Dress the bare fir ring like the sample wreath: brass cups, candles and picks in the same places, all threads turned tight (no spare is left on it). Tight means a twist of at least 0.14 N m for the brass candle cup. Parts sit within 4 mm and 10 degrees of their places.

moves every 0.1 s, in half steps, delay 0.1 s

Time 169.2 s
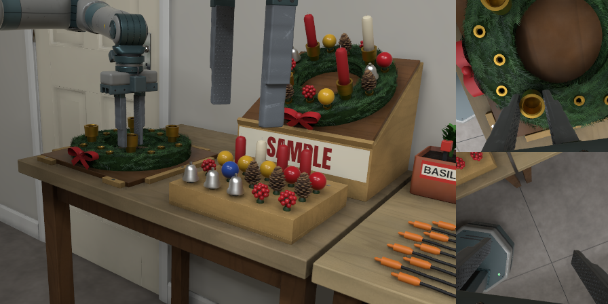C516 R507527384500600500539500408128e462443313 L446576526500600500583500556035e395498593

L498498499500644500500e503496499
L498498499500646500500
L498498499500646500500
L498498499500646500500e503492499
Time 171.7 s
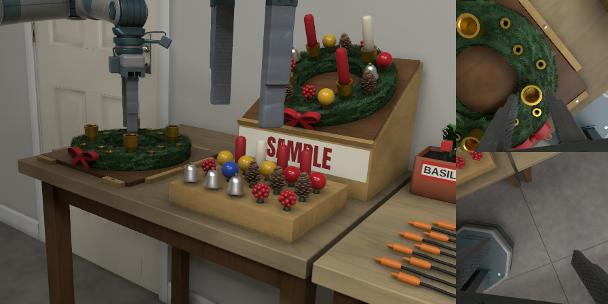C516 R507527384500600500539500408128e462443313 L446565526500600500536500407046e394490593

hold
hold
hold
B500496500
B499486500
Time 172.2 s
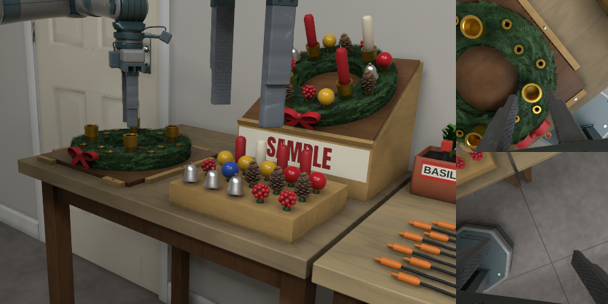C516 R507527384500600500539500408128e462443313 L446563526500600500536500407046e394489593

B498471499
B497456499
B497445499
B497439499
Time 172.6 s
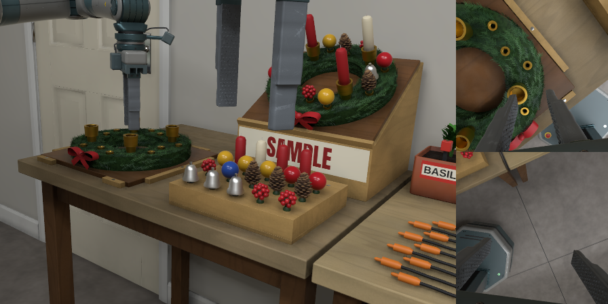C516 R511527372500600500538500408128e467444297 L450563514500600499536499407046e400489577

B496438499
B496442499
B497451500
B498463500
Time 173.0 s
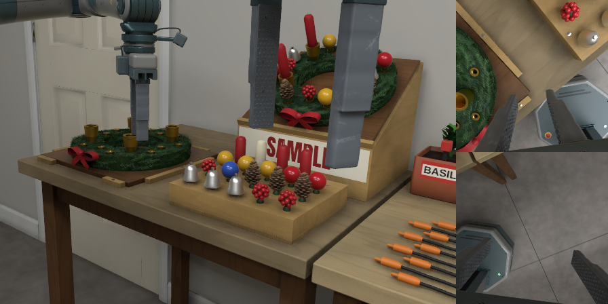C516 R519528346500600500538501408128e475443274 L459563489500600500536500407046e408489554

B499478500
hold
hold
hold
